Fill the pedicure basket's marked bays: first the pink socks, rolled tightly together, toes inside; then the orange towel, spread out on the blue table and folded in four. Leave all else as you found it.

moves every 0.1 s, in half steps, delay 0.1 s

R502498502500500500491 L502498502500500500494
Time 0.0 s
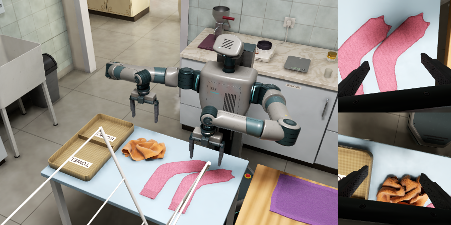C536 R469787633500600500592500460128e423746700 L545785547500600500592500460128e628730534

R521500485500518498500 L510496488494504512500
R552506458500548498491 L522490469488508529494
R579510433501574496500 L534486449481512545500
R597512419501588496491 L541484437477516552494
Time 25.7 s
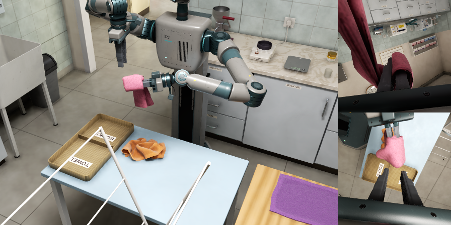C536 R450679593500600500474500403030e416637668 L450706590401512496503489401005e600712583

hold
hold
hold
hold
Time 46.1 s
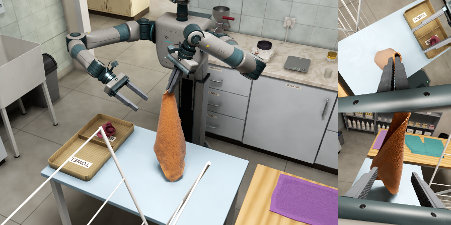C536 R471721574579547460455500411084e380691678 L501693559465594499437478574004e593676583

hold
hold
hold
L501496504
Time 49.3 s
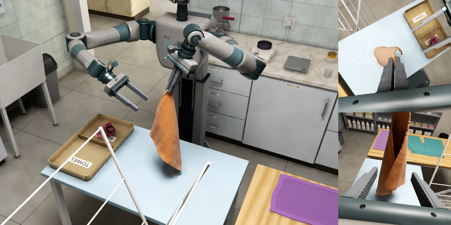C536 R471721574579547460455500411084e380691678 L501693560465594499437478574004e593676583

hold
hold
hold
hold
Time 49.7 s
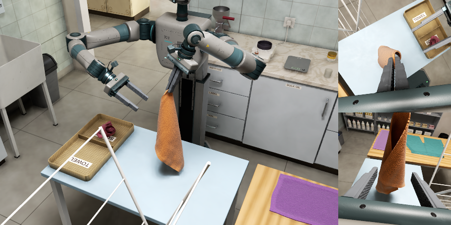C536 R471721574579547460455500411084e380691678 L501693560465594499437478574004e593676583

hold
hold
hold
hold
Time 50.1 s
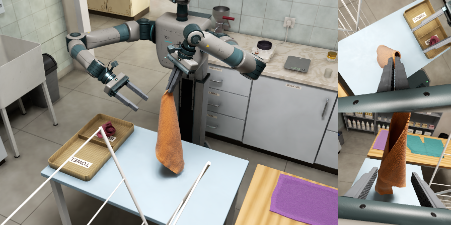C536 R471721574579547460455500411084e380691678 L501693560465594499437478574004e593676583

hold
hold
hold
hold
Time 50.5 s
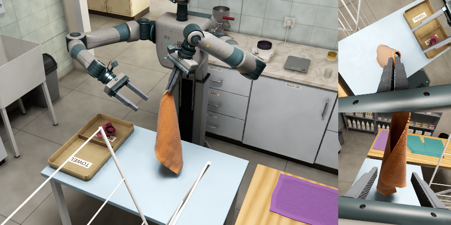C536 R471721574579547460455500411084e380691678 L501693560465594499437478574004e593676583

hold
hold
hold
hold
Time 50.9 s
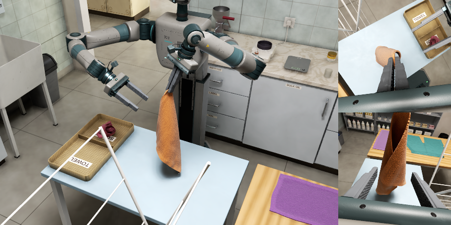C536 R471721574579547460455500411084e380691678 L501693560465594499437478574004e593676583

hold
hold
hold
hold
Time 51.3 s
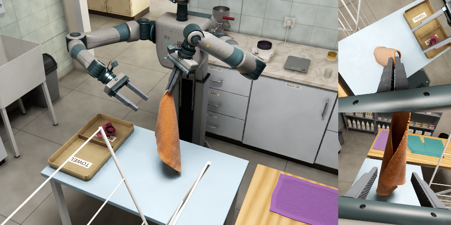C536 R471721574579547460455500411084e380691678 L501693560465594499437478574004e593676583

hold
hold
hold
hold
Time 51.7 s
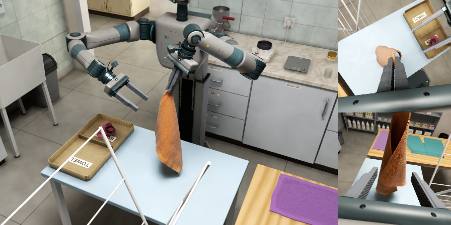C536 R471721574579547460455500411084e380691678 L501693560465594499437478574004e593676583

hold
hold
hold
hold
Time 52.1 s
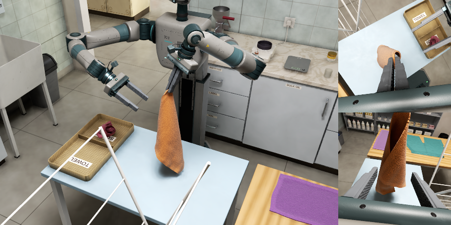C536 R471721574579547460455500411084e380691678 L501693560465594499437478574004e593676583

hold
hold
hold
hold
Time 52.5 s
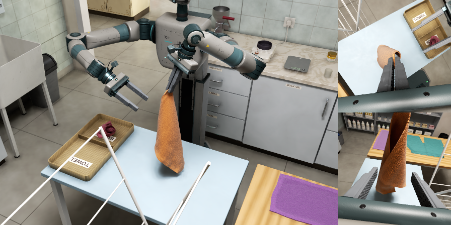C536 R471721574579547460455500411084e380691678 L501693560465594499437478574004e593676583

hold
hold
hold
hold
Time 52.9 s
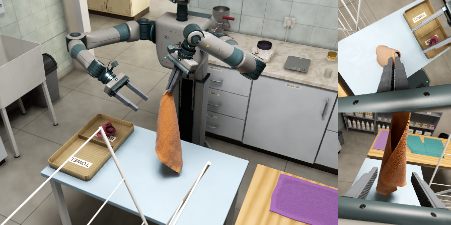C536 R471721574579547460455500411084e380691678 L501693560465594499437478574004e593676583

hold
hold
hold
hold
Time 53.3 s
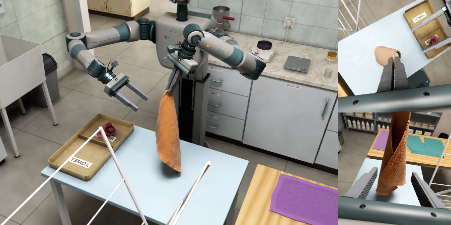C536 R471721574579547460455500411084e380691678 L501693560465594499437478574004e593676583

hold
hold
hold
hold
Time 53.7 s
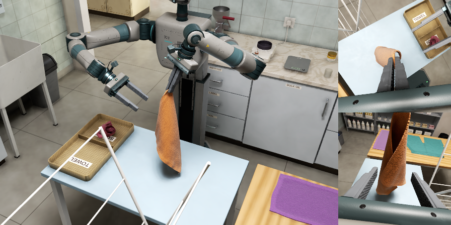C536 R471721574579547460455500411084e380691678 L501693560465594499437478574004e593676583

hold
hold
hold
hold
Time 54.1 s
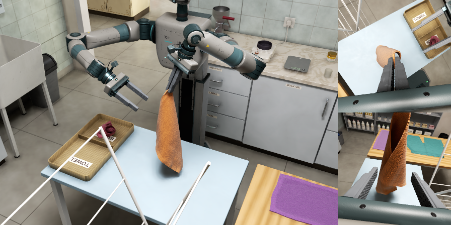C536 R471721574579547460455500411084e380691678 L501693560465594499437478574004e593676583

hold
hold
hold
hold
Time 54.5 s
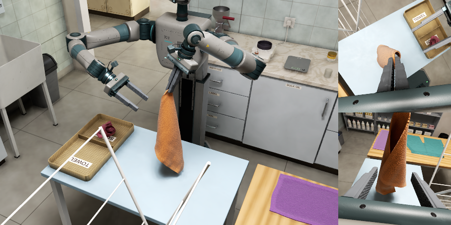C536 R471721574579547460455500411084e380691678 L501693560465594499437478574004e593676583

hold
R538478496500500500478
R575456489500500498460
R609440484500500498473
R621436483500500500482
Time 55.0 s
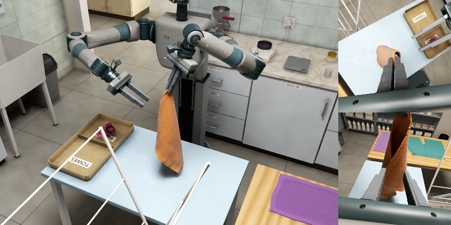C536 R480716573579547460455500411039e384687673 L501693560465594499437478574004e593676583

R619446482e564444439
R608460480e565454440
R591486476e560476446
R576510475500500498496e554498449
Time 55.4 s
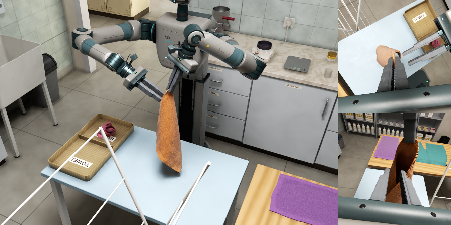C536 R498709569579547461455500410025e393679664 L501693560465594499437478574004e593676583

R558530475e544514457
R543544480500500498495e535526463
R522560489e516544478
R503580495e503560487
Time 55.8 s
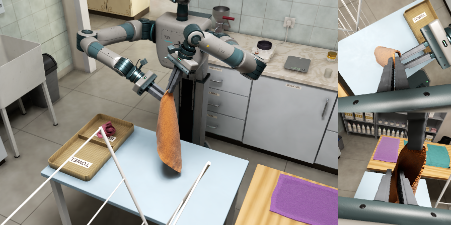C536 R505714565579547461456501410016e399679659 L501693559465594499437478574004e593676583

R488600501e494578493
R480616502
R478626501
R480630500
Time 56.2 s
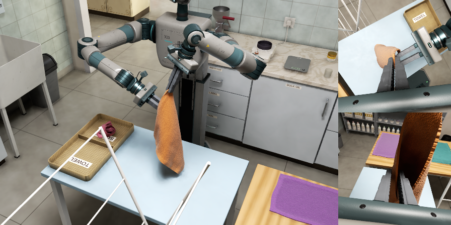C536 R504733564579546461455500410016e398693658 L501693560465594499437478574004e593676583

R480632502
R480632502
R478630503
R478630503
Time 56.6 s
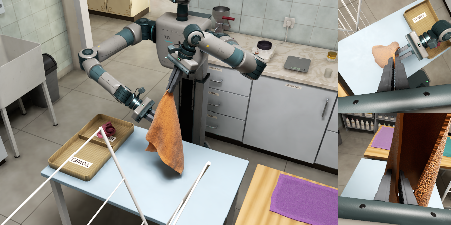C536 R501752564580546461456500410016e397706659 L501693559465594499437478574004e593676583

R478630503
R480624502
R482612502
R486594501
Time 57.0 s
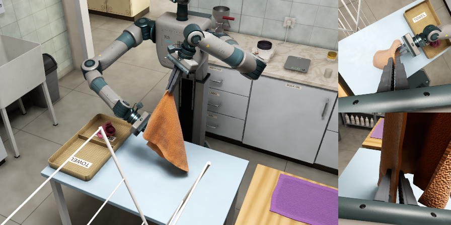C536 R497775564580546461456501410016e400726661 L501693559465594499437478574004e593676583

R490562502
hold
hold
hold
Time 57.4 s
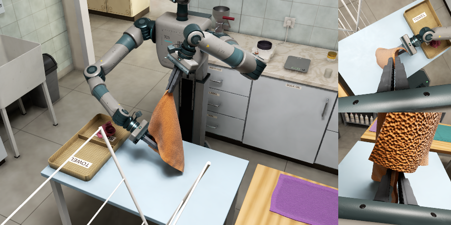C536 R496783564580546461456500410016e401732663 L501693559465594499437478574004e593676583

hold
hold
hold
hold
